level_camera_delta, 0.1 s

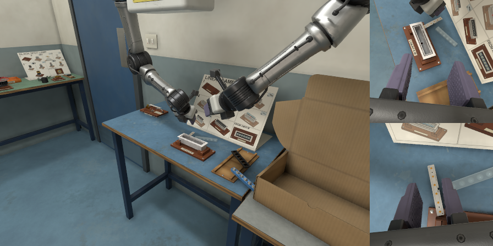R 19 425 947, 28 77 57, 88 2 -47, 30. L 103 274 693, -29 57 77, 94 0 35, 50. Base. Camera 526, 0 42 91, 100 1 0

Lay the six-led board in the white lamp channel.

R498500504500494501500 L500500500 B500500500
